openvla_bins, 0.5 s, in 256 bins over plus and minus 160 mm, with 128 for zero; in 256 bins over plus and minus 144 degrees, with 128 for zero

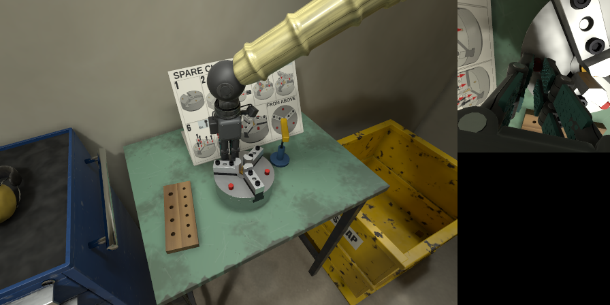R 1 2 685, 3 69 72, 17 71 -69, 12. Camera 582, -4 -70 -71

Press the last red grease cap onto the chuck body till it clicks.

128 128 128 128 128 128 54
